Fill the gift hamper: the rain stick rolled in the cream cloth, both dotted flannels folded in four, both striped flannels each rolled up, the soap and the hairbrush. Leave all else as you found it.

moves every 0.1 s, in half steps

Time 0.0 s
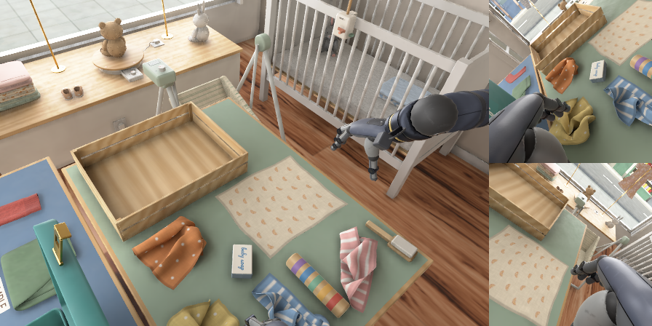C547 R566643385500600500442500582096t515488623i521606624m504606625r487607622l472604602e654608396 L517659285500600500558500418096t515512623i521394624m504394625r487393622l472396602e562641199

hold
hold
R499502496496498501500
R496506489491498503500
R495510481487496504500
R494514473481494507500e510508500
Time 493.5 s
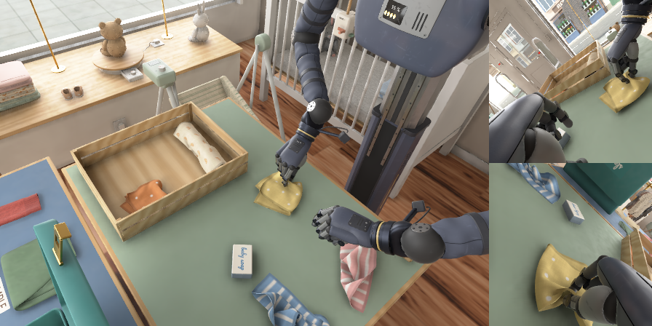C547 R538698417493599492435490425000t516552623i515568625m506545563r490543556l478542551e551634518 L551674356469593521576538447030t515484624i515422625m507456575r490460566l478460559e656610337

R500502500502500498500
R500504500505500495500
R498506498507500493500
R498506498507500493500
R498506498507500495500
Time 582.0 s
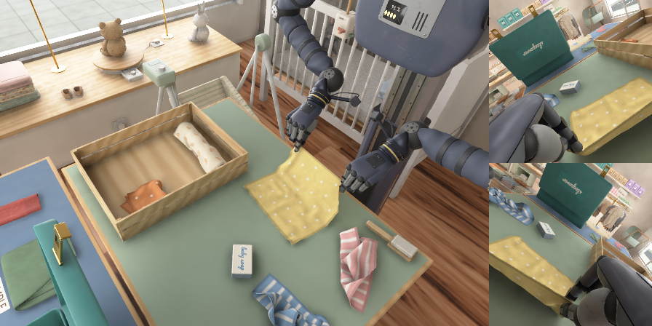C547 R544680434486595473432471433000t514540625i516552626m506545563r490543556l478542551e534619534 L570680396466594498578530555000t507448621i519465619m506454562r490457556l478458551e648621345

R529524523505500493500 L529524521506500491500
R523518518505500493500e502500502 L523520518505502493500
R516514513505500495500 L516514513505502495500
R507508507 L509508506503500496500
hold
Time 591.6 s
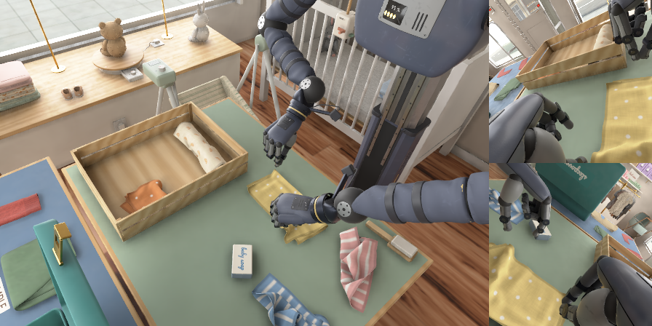C547 R527679417491598482428481433000t515540625i517551626m506543569r490541561l479540555e524624518 L529684372490598519592516464026t515482625i515425625m506457574r490459566l479461559e607588324

R524506512494502513500 L500514500496534510500
R524506512491504515500 L500514500496532510500
R529508511491504515500 L502516500498532510500
R535510508491504515500 L502520498498534510500
R536512506491504517500e537516498 L502524498496534510500e472514520
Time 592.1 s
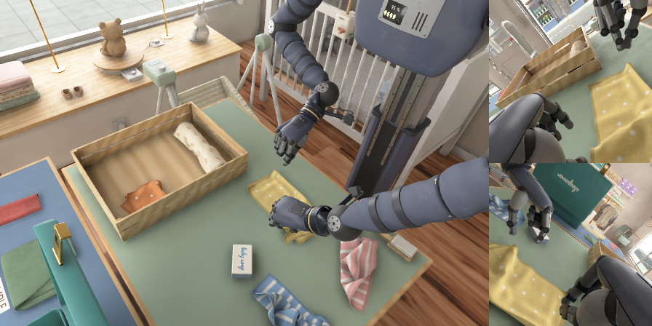C547 R534680419478594475429467437000t515539624i517551625m506543569r490541561l478540555e533627521 L529688372487597520574523437026t515482625i515425625m506457574r490459566l479461559e595584328

R534514506491506517500e535516494 L500526500497530508500e485524520
R532512503491504517500 L500526502499526508500e489528518
R528510503494504513500 L500520500499522506500e493524515
R520508501494504509500t500504499 L502514500499516504500
R510504502
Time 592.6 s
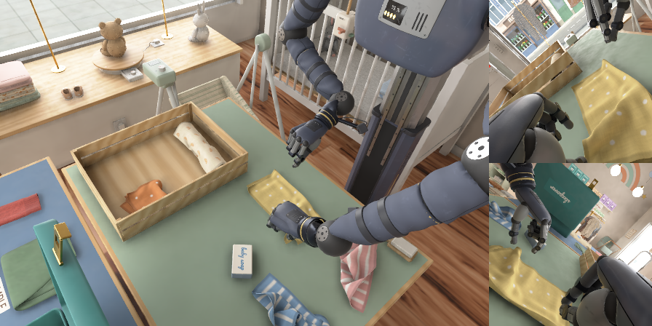C547 R541683420465589470432454443000t515539624i517551625m506543569r490541561l478540555e541631520 L529694372486597521557525422026t515482625i515425625m506457574r490459566l479461559e592590332

R504500501500500502500 L500502500500502502500
Ri500497499
R500500500
Ri501497499
L500502502
Ri501498499 L498506502
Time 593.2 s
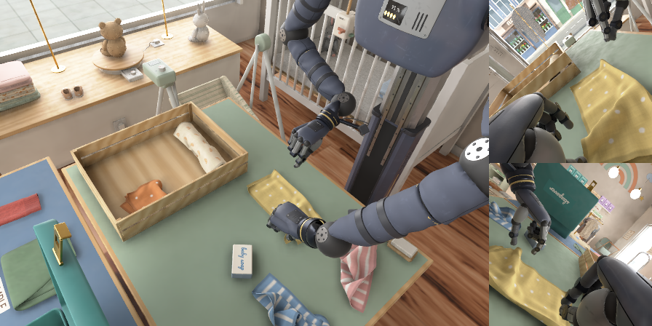C547 R542683420464588470433453443000t515539624i518550625m506543569r490541561l478540555e541631520 L529694372485597521556526421026t515482625i515425625m506457574r490459566l479461559e593591333

Rt500504498i500499499 L498512502e505516505
Rt500503499i500501500m500500501r500500501l500500501 L500514502e507520505
Rt500504499i500501500r500499501 L500516502e507518507
Rt500505499i500500499 L498514502e503516509
L500512502e505516507
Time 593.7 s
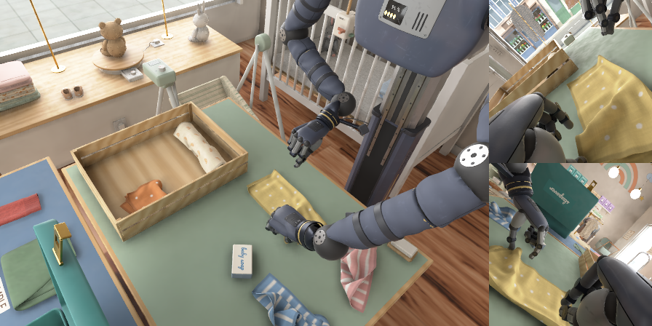C547 R542683420464588470433453443000t514538625i518549625m506543569r490541562l478540556e541631520 L529698373485597521556526421026t515482625i515425625m506457574r490459566l479461559e593595334

Rt501504498i500501500l501500501 L500506502e506512503
Rt500504498m500500501r500500501 L502506500
hold
Rt500505499i500500499r500501500
Rm500500499r500501499l500500499
Rr500500498
Ri500501500
Rt500504498
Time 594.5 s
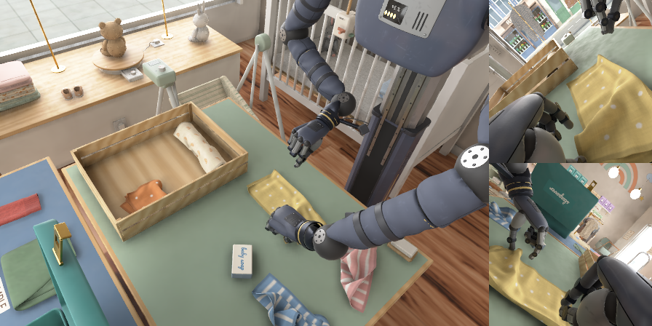C547 R542683420464588470433453443000t514538624i518549625m506543569r490541561l479540556e541631519 L529698373485597521556525421025t515481624i515425625m506457574r490459566l479461559e594596335

Ri500502500r499500501
L502506498t501502500
Ri500501500r500501500 L507506495
Rm500500499 L509504493
Rr500500499 L511504492
Rl500500499 L514504490t501504500
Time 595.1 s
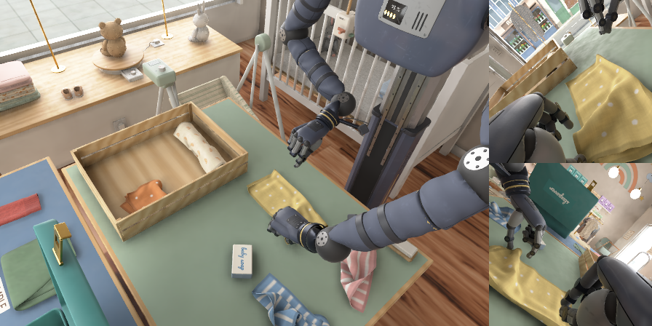C547 R542683420464588470433453443000t514538624i518549625m506543568r490541561l479540556e541631519 L530698371485597521556526421023t515479624i515425625m506457574r490459566l479461559e595596334

L516504488t501505501
L514504490
L511504492t501506501
L509504493t501507501
L507504493
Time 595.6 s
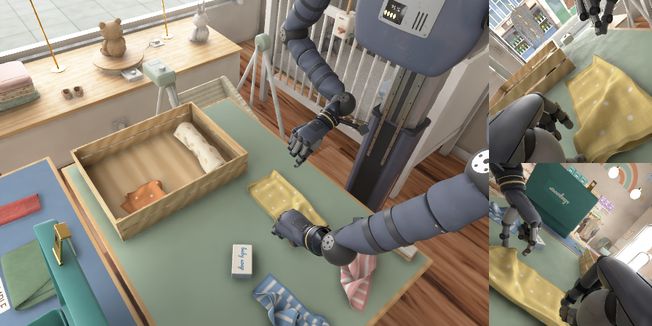C547 R542683420464588470433453443000t514538624i518549625m506543568r490541561l478540555e541631519 L533698370485597521556526421024t515480624i515425625m506457574r490459566l479461559e597596332

Lt501508501
hold
Ri500502500
Ri500502500 Lt500507500
Ri500502500 L503500496t500508500
Ri500502500 L503492496
Ri500502500 L503484496
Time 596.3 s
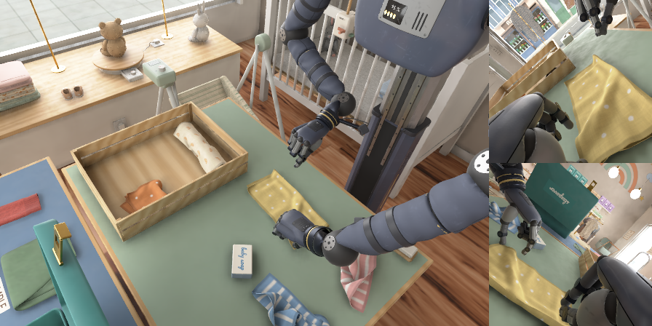C547 R542683420464588470433453443000t514538624i518549625m506543568r490541561l478540555e541631519 L533698369485597521556526421029t515485624i515425625m506457574r490459566l479461559e598595332

Ri500502500 L504476499t500499500
Ri500502500 L508476501498500498500t500495500
Ri500502500 L515480507494500497500t500494500
Ri500502500 L524486514491502494500
Ri500502500 L531490519487502490500
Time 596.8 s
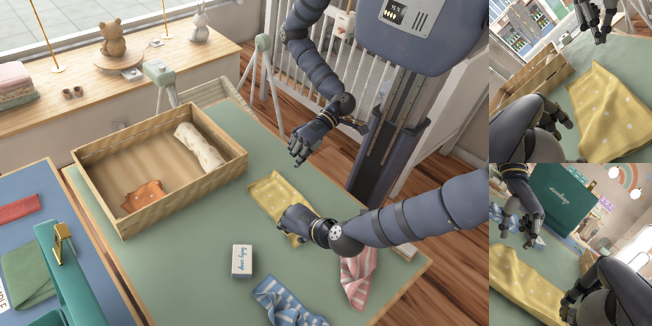C547 R542683420464588470433453443000t514538624i518549625m506543568r490541561l478540555e541631519 L536693370486597518556523421027t515483624i515425625m506457574r490459566l479461559e599588328

Ri500502500 L535490524486502490500
Ri500502500 L536492526484502489500
Ri500502500 L533496524484502489500
Ri500502500 L527502521486500490500
Rt500503499i500502500 L521504518489500492500
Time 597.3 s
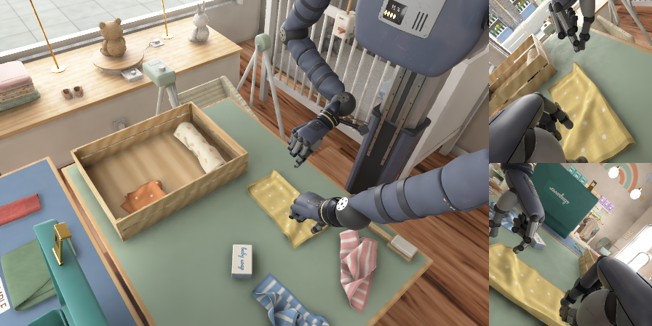C547 R542683420464588470433453443000t514538624i518549625m506543568r490541561l478540555e541631519 L545691375496600505556506418026t515482624i515425625m506457574r490459566l479461559e595579327

Ri500502500 L516504513493500495500
Ri500502500 L509502508494500497500
Ri500502500 L504500503498500498500
Ri500502500
Ri500502500
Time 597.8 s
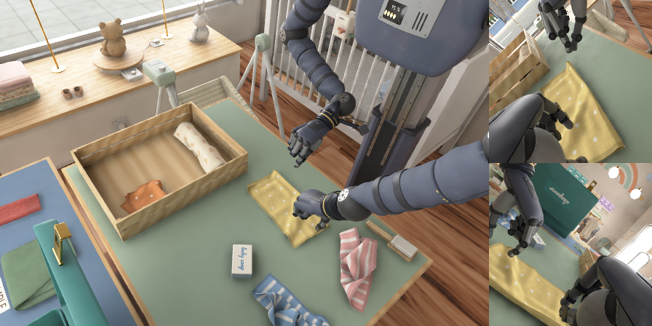C547 R542683420464588470433453443000t514537624i518549625m506543568r490541561l478540555e541631519 L548692377500600500557500418026t515482624i515425625m506457574r490459566l479461559e592577328

Ri500502500
Ri500502500 L500504500
Ri500502500 L500508500
Ri500502500 L500512500
Ri500502500 L498516498
Ri500502500 L499520496
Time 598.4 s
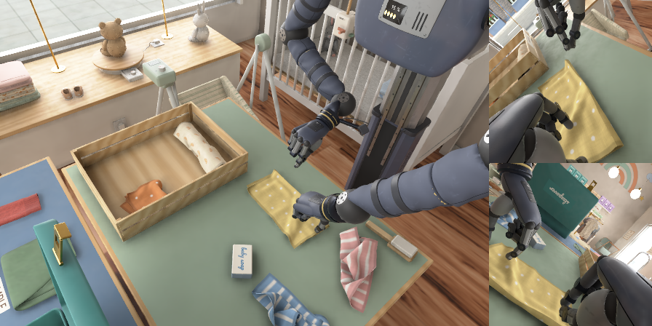C547 R542683420464588470433453443000t514537624i519549625m506543568r490541561l478540555e541631519 L548694377500600500557500418026t515482624i515425625m506457574r490459566l479461559e592580329

Ri500502500 L498522498
Ri500502500 L498518498
Ri500502500 L500514498
Ri500502500 L500508498
Rt500504499i500502500
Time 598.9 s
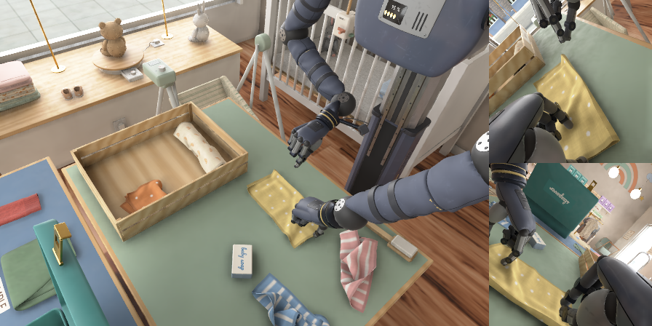C547 R542683420464588470433453443000t514537624i519549625m506543568r490541561l478540555e541631519 L548699377500600500557500418026t515482624i515425625m506457574r490459566l479461559e592584330

Ri500502500
Ri500502500
Ri500502500
Ri500502500 L500500500
Ri500502500
Ri500502500 L500502500
Ri500502500 L500506500
Ri500502500 L500508500
Ri500502500 L500510500
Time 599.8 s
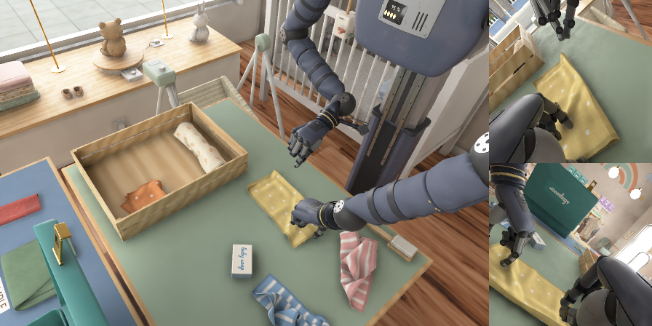C547 R542683420464588470433453443000t514538624i519549625m506543568r490541561l478540555e541631519 L547700376500600500557500418026t515482624i515425625m506457574r490459566l479461559e592585330

Ri500502500 L500510500
Ri500502500 L502510500
Ri500502500
Ri500502500
Ri500502500 Li500498501
Ri500502500 L502508498
Ri500502500 Li500497501
Ri500502500 Lt499499500
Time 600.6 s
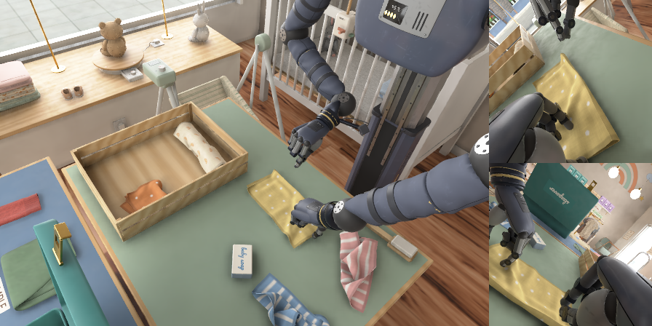C547 R542683420464588470433453443000t514538624i519549625m506543568r490541561l478540555e541631519 L547700377500600501557501418026t515482624i515426625m506457574r490459566l479461559e593585330

Ri500502500
Ri500502500 Li500496500
Ri500502500 Lt500498500i500499500
Ri500502500 L502508498t500495500i500504500
Ri500502500
Ri500502500 Lt500495500
Lt500495500i500505500
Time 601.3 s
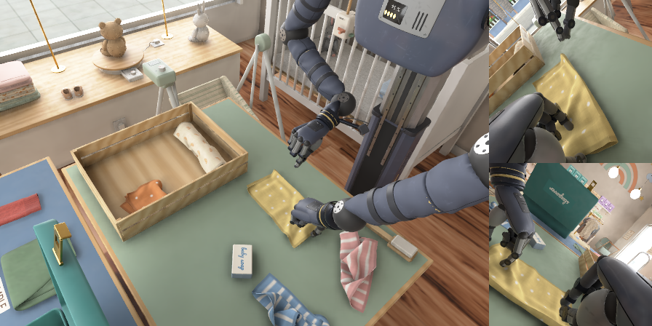C547 R542683420464588470433453443000t514538624i519549625m506543568r490541561l478540555e541631519 L547700377500600501557501418020t515477625i515427625m506457574r490459566l479461559e593585330

Lt500495500i500505500
Lt500495500i500506500
Lt500495500i500506500
Lt500495500i500504500
Lt500496500i501502500
